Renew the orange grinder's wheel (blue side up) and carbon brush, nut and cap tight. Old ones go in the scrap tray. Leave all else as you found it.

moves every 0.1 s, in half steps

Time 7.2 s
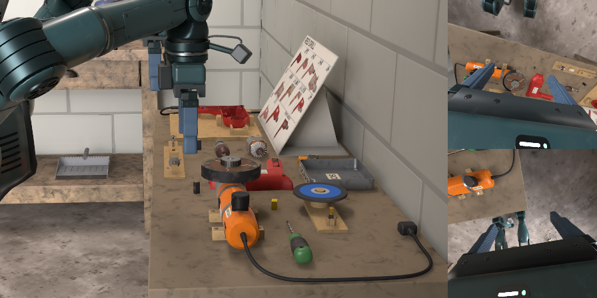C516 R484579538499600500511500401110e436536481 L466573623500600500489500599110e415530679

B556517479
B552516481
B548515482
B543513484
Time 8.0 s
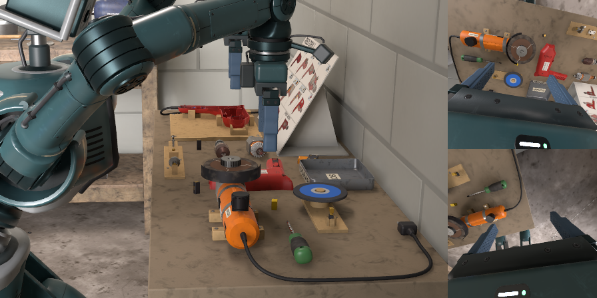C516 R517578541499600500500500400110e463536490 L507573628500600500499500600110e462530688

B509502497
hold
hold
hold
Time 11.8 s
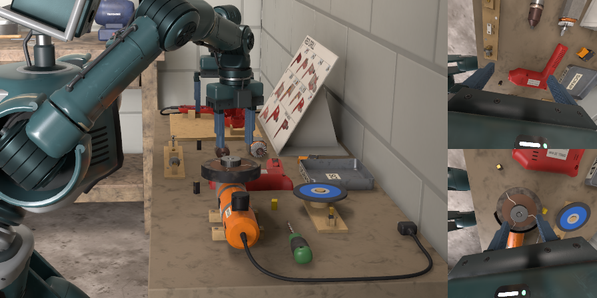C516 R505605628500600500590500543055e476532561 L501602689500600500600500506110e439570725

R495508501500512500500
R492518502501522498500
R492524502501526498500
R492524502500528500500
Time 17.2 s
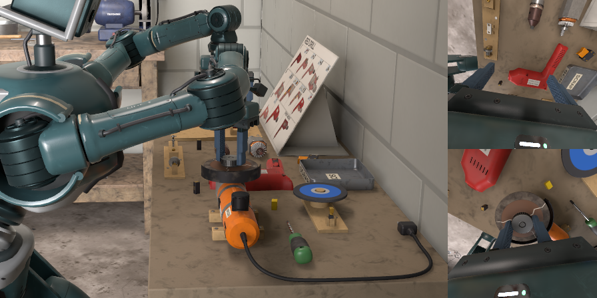C516 R503615628500600501582501443041e496565553 L501602689500600500600500506110e439570725

R499494502498502499513
R500494500498510499500
R498500499500548500500e496484500
R501502498502588501500
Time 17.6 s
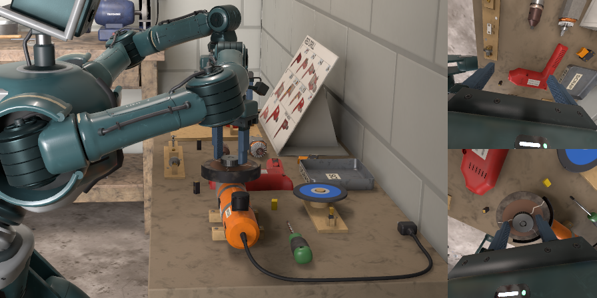C516 R503614629500600500572500431054e496563553 L501602689500600500600500506110e439570725

R501502498503608499500
R500502500501610498500
R500502500502610501500
R500500500502610501500
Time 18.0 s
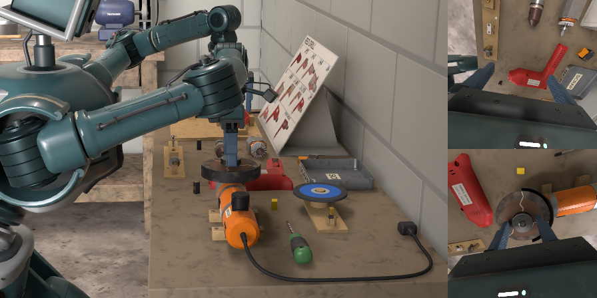C516 R503614629500600500498500400054e495559553 L501602689500600500600500506110e439570725

R500500500502608501500
R500500500502608501500
R500500500502608501500e490476501
R500502500502610501500
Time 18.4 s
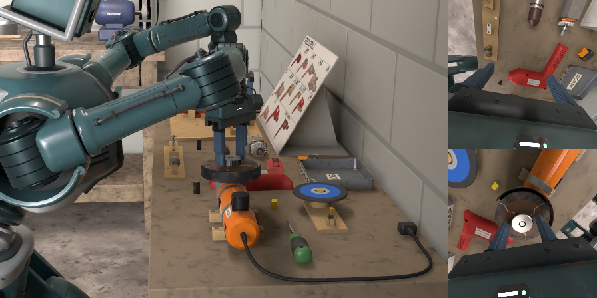C516 R503615629500600500425500433054e493556554 L501602689500600500600500506110e439570725

R500500500503610499500
R500500500503610499500
R500500500502610501500
R500500500502608501500
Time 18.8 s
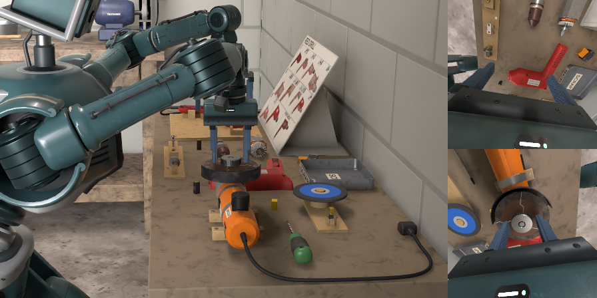C516 R503615629500600500401500510054e491551554 L501602689500600500600500506110e439570725

R500500500502610501500e484472507
R498500499500608500500
R500500500500610500500
R500502500502610501500
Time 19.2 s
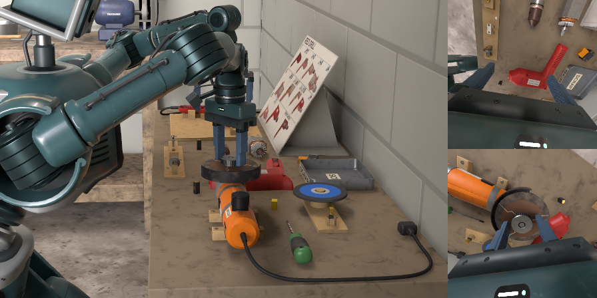C516 R503615629500600500441500581054e487546556 L501602689500600500600500506110e439570725

R500500500503608499500
R500500500503608499500
R500500500502608501500
R500500500502602501460
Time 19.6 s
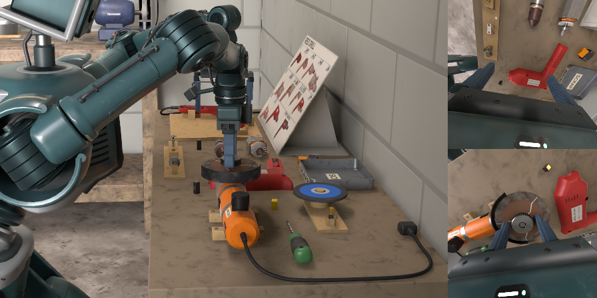C516 R503615628500600500520500598054e484541558 L501602689500600500600500506110e439570725

R500500500500564500460
R500500500500518500460
R500500500500458500460e507504497
R500500500500412500490
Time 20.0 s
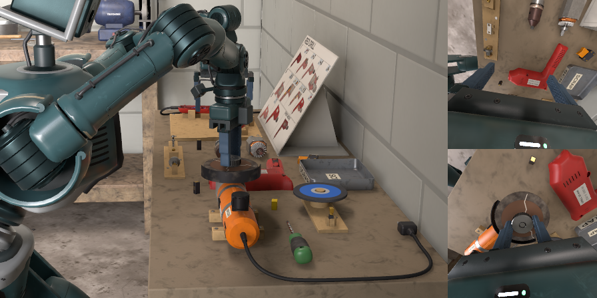C516 R503615629500600500534500594041e483539559 L501602689500600500600500506110e439570725

R500500500498394499490
R500500500498390499490
R500500500497390501500
R500500500497390501500
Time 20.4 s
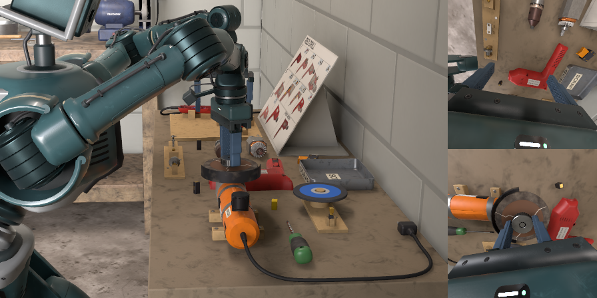C516 R503615628500600501464499593041e488545556 L501602689500600500600500506110e439570725

R500502500498392499500
R500502500497392498500
R499502502497390498500
R499502502497390498500e507518500
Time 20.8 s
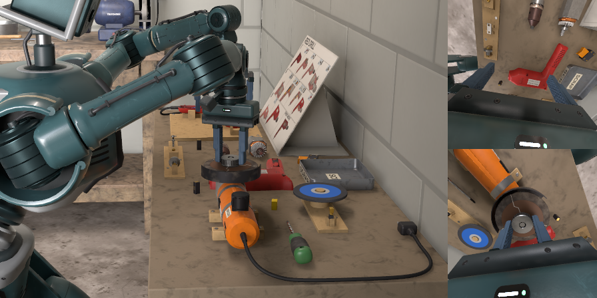C516 R503615628500600500403500525041e491551554 L501602689500600500600500506110e439570725

R499502502498392499500
R499502502498390499500
R499502502498390499500
R499502502498388499500
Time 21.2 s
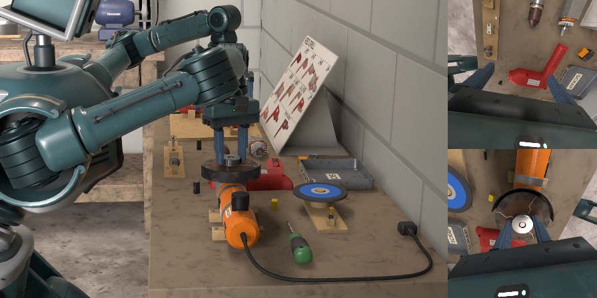C516 R503615628500600500416500446041e493556554 L501602689500600500600500506110e439570725

R499502502498390499500
R499502502498390499500
R497500501498390499500
R497500501498388499500e504510498
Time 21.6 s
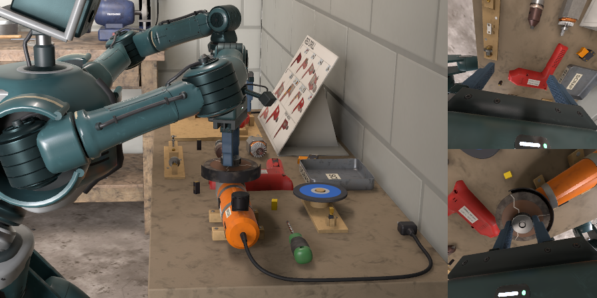C516 R503615628501600500485500401041e495560553 L501602689500600500600500506110e439570725

R497498501497390501500
R497496501497390501500
R497496501497390501500
R497494501496398500500
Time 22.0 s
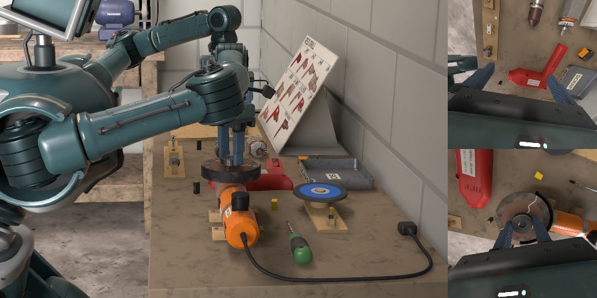C516 R503614628500600501563501423041e496563553 L502602689500600500600500506110e439570725

R498494499497438498500
R498494499498478499500
hold
hold
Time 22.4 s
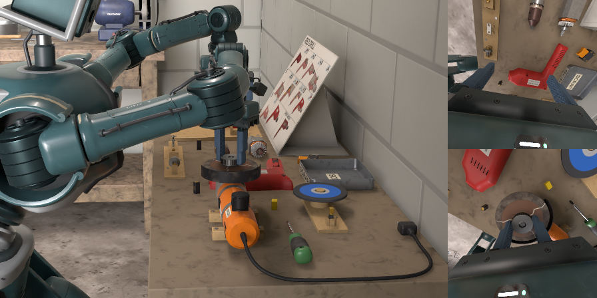C516 R503614629500600501582500443041e496564553 L501602689500600500600500506110e439570725

R498494499498502499513
R498494499500512500500
R497496501500550500500
R500502500500588500500
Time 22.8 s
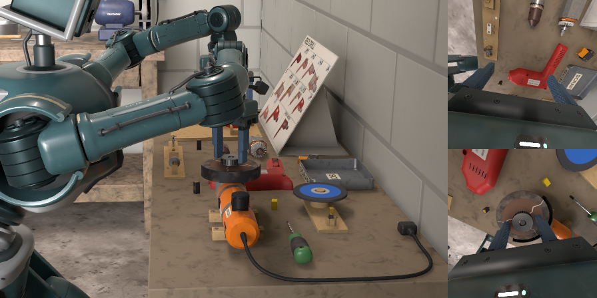C516 R503613628500600501577500436054e496563553 L501602689500600500600500506110e439570725

R502502501500606500500
R500502500502610501500e494480499
R500502500502610501500
R501500498502610501500
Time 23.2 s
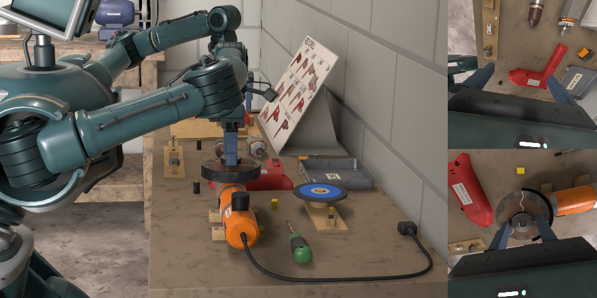C516 R503614629500600500498500400054e495559553 L501602689500600500600500506110e439570725

R500500500503608499500
R500500500503608499500
R500500500502608501500
R500502500502610501500e491476504
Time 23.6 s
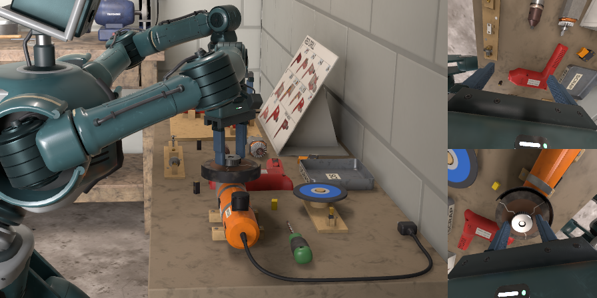C516 R503614628500600500425500434054e493556553 L501602689500600500600500506110e439570725

R500500500502610501500
R500500500502608501500
R500502500502608501500
R500500500502610501500
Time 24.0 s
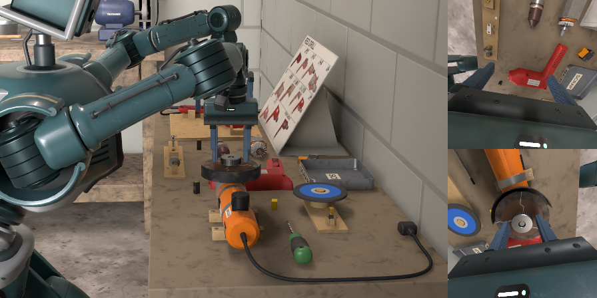C516 R503614629500600500401500511054e491551554 L501602689500600500600500506110e439570725

R500500500500608500500
R500500500501608498500e481472507
R500500500503608499500
R500500500502608501500
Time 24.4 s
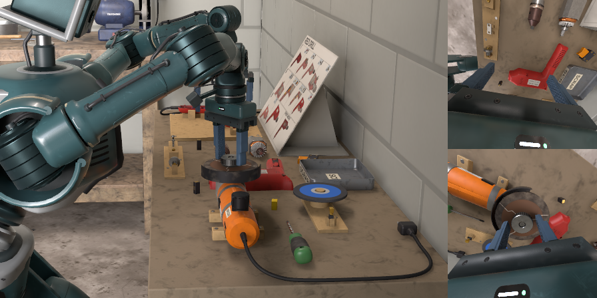C516 R503614629501600500441500581054e488546555 L501602689500600500600500506110e439570725

R500500500502610501500
R500500500502610501500
R500500500502608501500e476470513
R500500500500602500460
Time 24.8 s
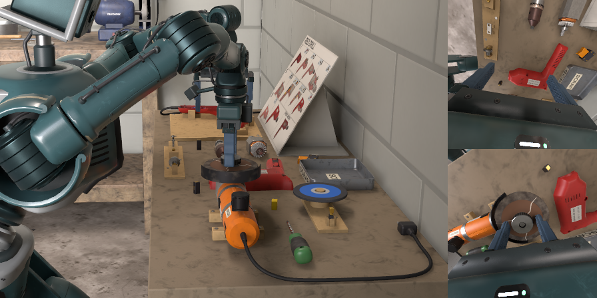C516 R503615629500600500520500598054e484540558 L501602689500600500600500506110e439570725

R500500500500564500460
R500500500500518500460
R500500500500460500460
R500500500500412500490
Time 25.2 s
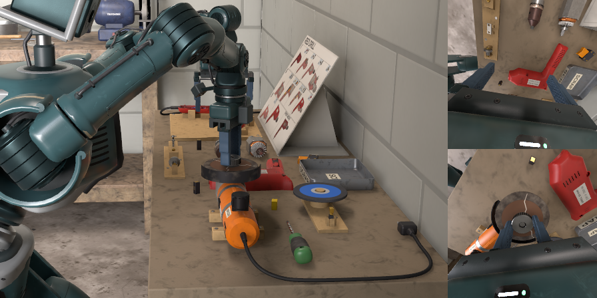C516 R503615629500600500535500594040e483539559 L501602689500600500600500506110e439570725

R500500500498392499490
R500500500498388499490
R500502500498388499500
R500502500497390501500
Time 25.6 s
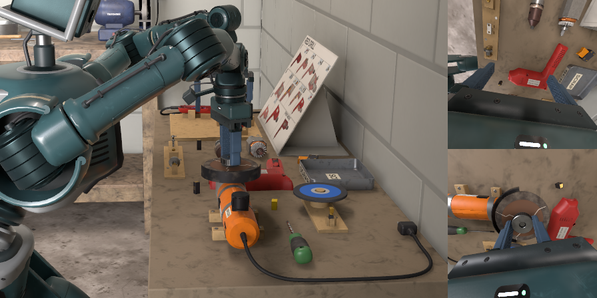C516 R503614628501600500454500589040e487545556 L501602689500600500600500506110e439570725

R500502500497392501500
R499502502497390501490
R499502502498390499490
R499502502498390499490e509518496
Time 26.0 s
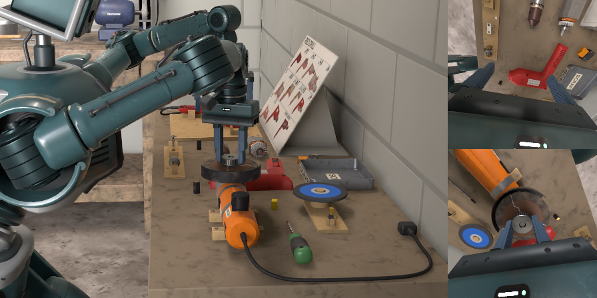C516 R503614628500600501404500526038e491551554 L501602689500600500600500506110e439570725

R499502502498388499500
R499502502498390499500
R499502502498390499500
R499502502497390498500
